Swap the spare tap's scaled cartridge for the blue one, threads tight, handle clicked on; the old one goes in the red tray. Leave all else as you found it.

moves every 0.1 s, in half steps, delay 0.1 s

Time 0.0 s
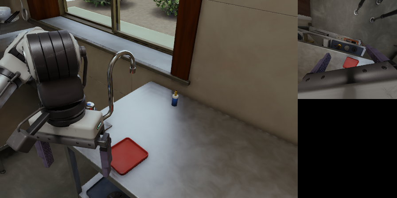C535 R469593322504600496402504518110e420566396

hold
B501498500
B502492500
B504484500
B507476500
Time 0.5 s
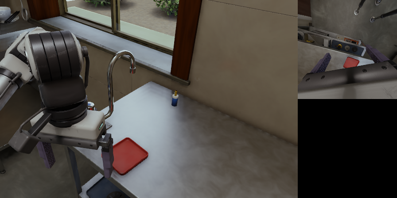C535 R471593321504600495402505518110e423566394

B509470501
B510466501
B511463501
B511461500
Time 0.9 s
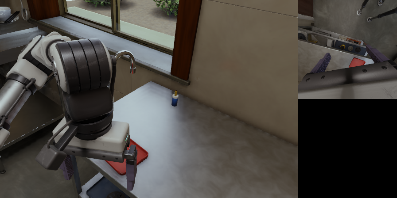C535 R484593313504600496402504518110e436566387

B511461500
B510464500
B509468501
B508473501
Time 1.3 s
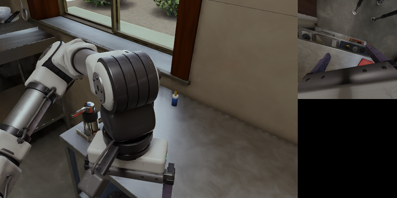C535 R500593305504600496402504518110e450566379

B506479500
B504486500
hold
hold
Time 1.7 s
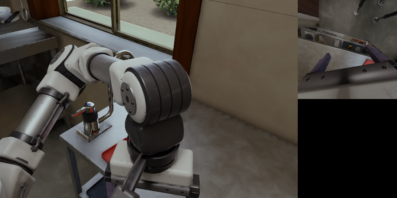C535 R505593302503600496402504518110e456566376

hold
hold
hold
hold
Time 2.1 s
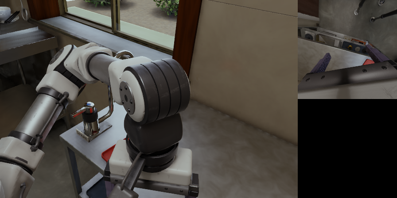C535 R504593302504600496402504518110e455566376

hold
R482500532e461508511
R465498567502502499465e409502516
R454496589505502497500e373494512
R451498594509502498500e368492502
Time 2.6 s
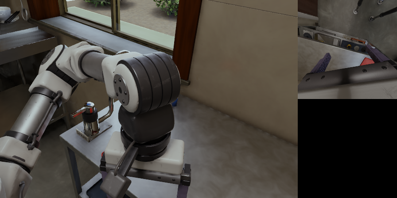C535 R500593312504600497402505519110e439566379

R450498596511504499500e364486488
R450498598511504499500e371490478
R447498599513504500500e376492469
R449498600513504500500e381492460
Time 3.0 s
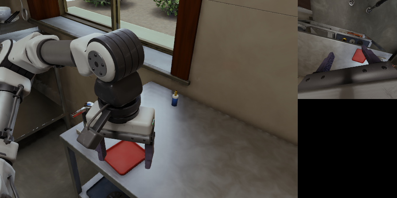C535 R489592333506600504402505522075e410565375

R450498598513506498500e391492452
R450498598513506498500e405502455
R450498598513504500500e414498451
R450500598513504500500e428506455
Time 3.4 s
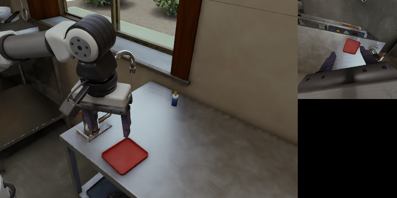C535 R478592354507599513403504526075e389564365

R450500598513504500500e434504455
R449500600513504500500e446512463
R450500598513504498500e453508463
R450500598513504498500e459504463
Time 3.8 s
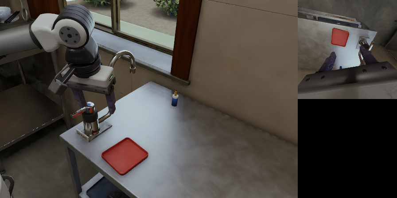C535 R466592378509597522404502529075e376567357

R450500598513504500500e468510474
R452502596510504501500e478522489
R459506586508502500500
R467508569506502500500
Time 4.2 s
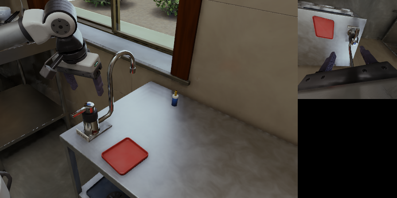C535 R457592396510595528405501532075e371570353

R482506538
hold
R502500501
hold
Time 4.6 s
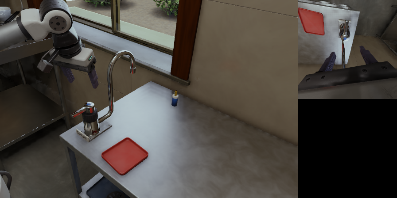C535 R454593403510595530405500533075e370572353

R500504500
R504528501
R506554502500500500481
R508570502
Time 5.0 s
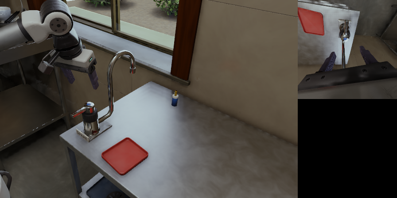C535 R454597403510595530405500532075e370575354

R506572502
R504562501
R502552501
R502544501
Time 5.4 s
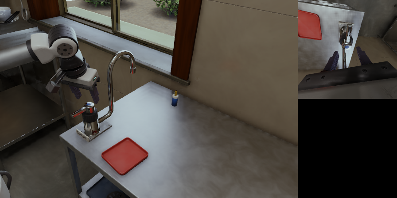C535 R455611404510595530405500533056e368582354

R500540500
R498524499
hold
hold
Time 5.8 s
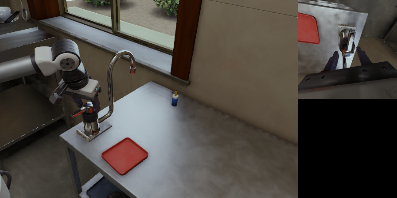C535 R455618404510595530405500533056e367584354

R500500500500500500460
R500500500500500500460
R500500500500500500460
hold
R500500500500500500460
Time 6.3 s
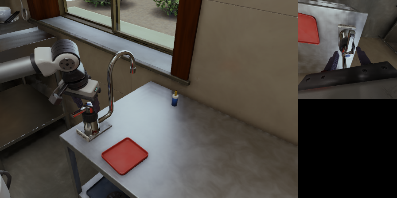C535 R455618404510595530405500533041e367584354

R502500501498500499465
hold
R502500501500500500500
hold
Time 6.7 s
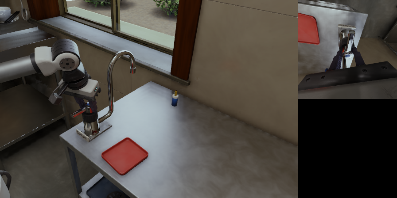C535 R455618404510595530405500532035e367584354

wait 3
R502492501
R502484501
R502476501
R502470501
R500484500
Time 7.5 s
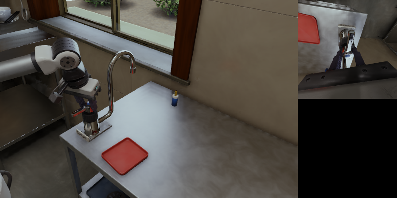C535 R455614404510595530405500532035e368582354

hold
hold
R500498500
R502496501
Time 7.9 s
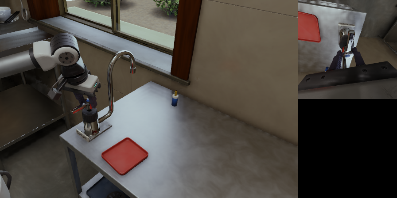C535 R455614404510595530405500532035e368582354

R506480502
R516468503
R543486509
R571514515
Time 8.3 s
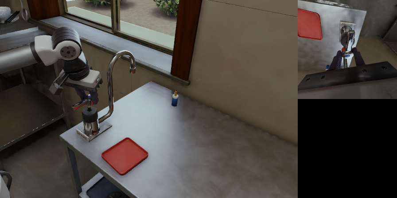C535 R460610405510595530405500533035e372579357

R586536520
R588548518
R588554518
R587558518
